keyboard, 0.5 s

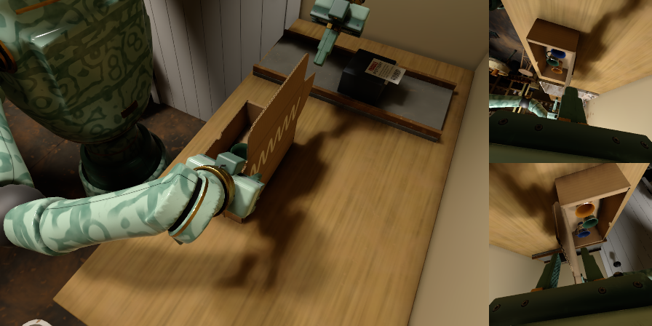R -1 481 329, 34 68 66, -87 -4 49, 37. L 162 452 608, -39 67 -63, 87 5 -49, 0. Base. Camera 669, 0 81 59, 100 0 0

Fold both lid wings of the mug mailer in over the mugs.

R> d8 f6 w15 x37 L> d11 f30 s14
